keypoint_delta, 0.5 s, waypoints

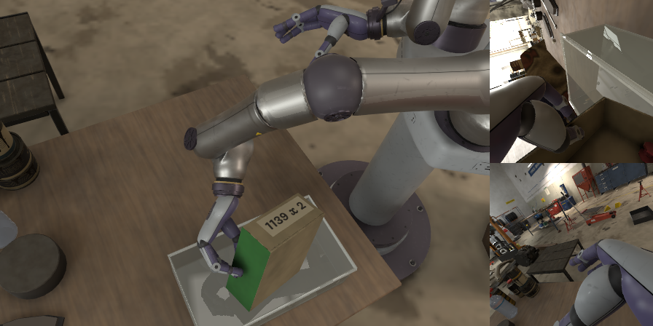R 151 550 672, -76 45 -47, -51 4 86, 106, tips 16 -12 136, 28 115 137, 5 116 138, -18 116 134. L 42 786 266, 56 45 -70, 82 -19 54, 0, tips 21 -43 136, 23 -61 138, 5 -53 135, -12 -55 132. Camera 933, 6 83 56, 100 -7 0

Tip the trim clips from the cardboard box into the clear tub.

L490538526505430476498433471t501464481i498524488m500503498r500501500
